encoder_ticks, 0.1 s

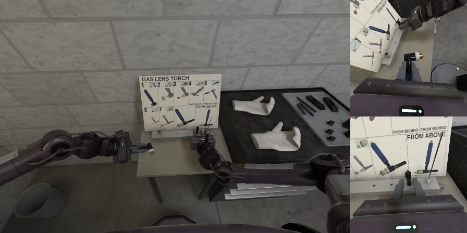R joints 46 46 -103 104 47 -50 -121, 546 -147 42, 90 2 -43, 3 -100 1, 26. L joints 36 72 -59 122 -37 2 -140, 427 117 118, 28 -69 -66, -96 -18 -22, 13. Torso joints 802. Base. Camera 133 -4 650, 66 -4 -75, -6 -100 0
2571,2575,877,3233,2587,1479,668,26,2461,2873,1381,3441,1628,2066,454,13,802,0,0,2048

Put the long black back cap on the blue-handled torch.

2572,2567,890,3210,2556,1486,691,26,2461,2874,1381,3442,1628,2065,454,0,802,0,0,2048
